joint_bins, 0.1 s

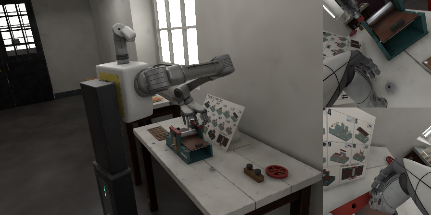R joints 88 31 -101 107 -107 98 -15, 474 -107 188, 0 0 -100, 37 -93 0, 22, tips 15 29 134, 25 67 135, 6 68 135, -11 68 131. L joints 61 45 -94 61 -42 53 75, 607 177 62, 0 0 -100, 25 97 0, 59, tips 12 -13 134, 25 -88 136, 7 -88 136, -12 -89 131. Torso joints 853. Base. Camera -576 -1170 794, 55 77 -31, 79 -61 -11

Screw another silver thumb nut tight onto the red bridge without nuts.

129 126 125 115 147 125 147 10 129 141 123 127 120 126 128 124 127 128 128 128 128 128 128 128 128 128 128 144 128 128 128 128 128 128 128 128 128 128 128 128 129 128 128 128
